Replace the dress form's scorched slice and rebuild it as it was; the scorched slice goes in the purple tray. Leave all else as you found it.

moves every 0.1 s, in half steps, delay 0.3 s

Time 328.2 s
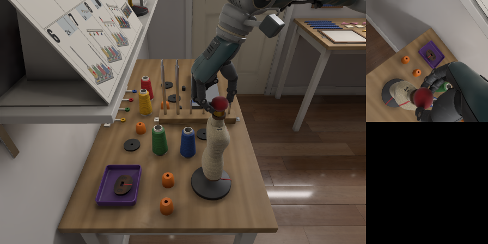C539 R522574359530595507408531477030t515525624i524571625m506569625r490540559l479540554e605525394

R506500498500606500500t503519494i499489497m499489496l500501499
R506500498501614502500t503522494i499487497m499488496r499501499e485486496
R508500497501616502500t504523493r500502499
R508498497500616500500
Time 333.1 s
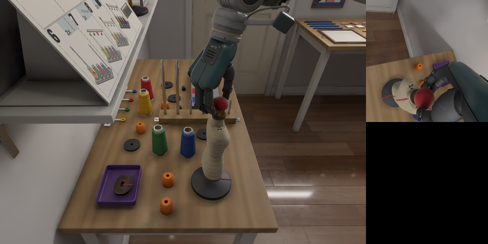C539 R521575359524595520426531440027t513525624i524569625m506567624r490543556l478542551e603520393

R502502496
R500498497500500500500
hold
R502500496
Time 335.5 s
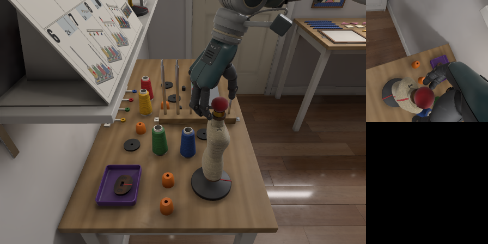C539 R521576359526595517421531447058t515510624i524584626m507583625r490541561l478539556e603520393

R502486496500498500500
R502466496500492500500
R506446491501482502500
R512436486501476502500
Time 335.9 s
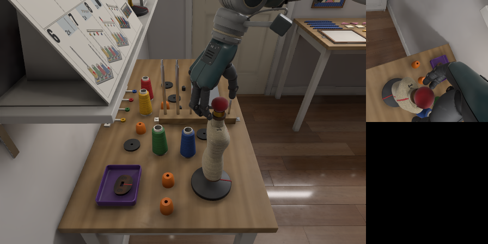C539 R521576359526595517421531447059t515509624i524584626m507584625r490540566l478539559e603520393

R531436471500470500500
R550444453499464498500
R562454439499460498500
R567460436500458500500
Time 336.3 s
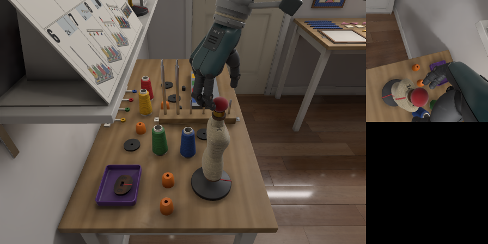C539 R522567358523595520427530439059t515509624i524584626m507584625r490540566l478539559e604518393

R560468443500464500500
R548474454500472500500e512492499
R531484471500484497500
R514492485
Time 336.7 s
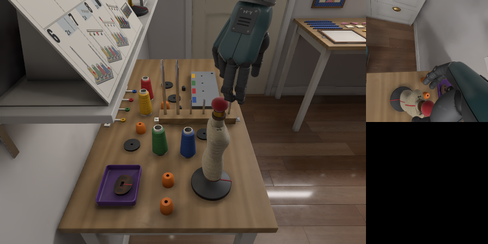C539 R532558350518595525443530423059t515509624i524584626m507584625r490540566l478539559e607518393

R504500495499498498500
hold
hold
hold
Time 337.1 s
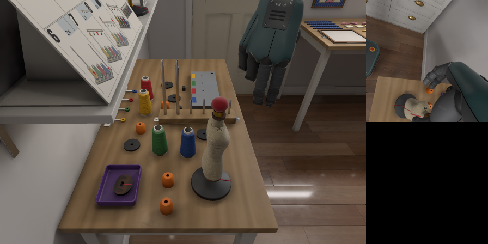C539 R540553342513595528458531415059t515509624i524584626m507584625r490540566l478539559e608516393

hold
hold
hold
hold
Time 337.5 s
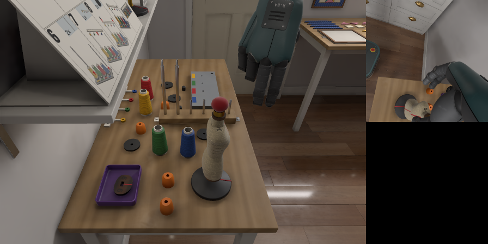C539 R540553342514595528458531414059t515509624i524584626m507584625r490540566l478539559e608516393

hold
hold
hold
hold
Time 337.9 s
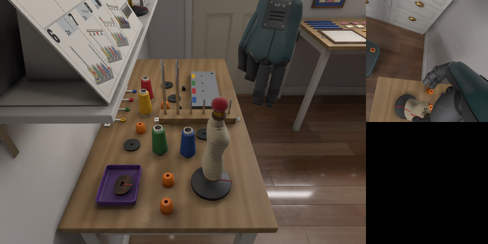C539 R540553342514595528458531414059t515509624i524584626m507584625r490540566l478539559e608516393

hold
hold
hold
hold
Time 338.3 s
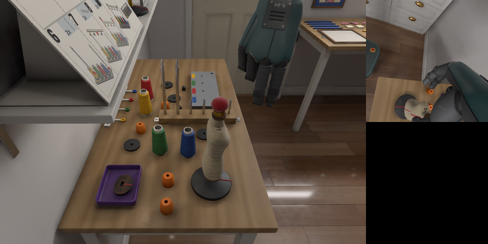C539 R540553342514595528458531414059t515509624i524584626m507584625r490540566l478539559e608516393

done
